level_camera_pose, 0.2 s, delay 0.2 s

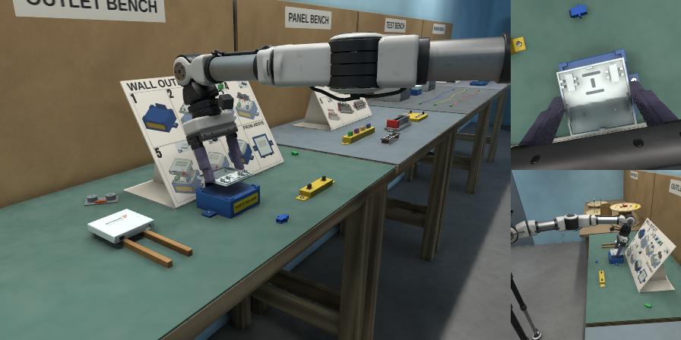R -70 260 793, 28 93 -22, -61 -1 -79, 85. Base. Camera 1139, 0 31 95, 100 1 0
R483565448528593478439499421085 B500500500

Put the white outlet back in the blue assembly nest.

R484570447525594475439496421075
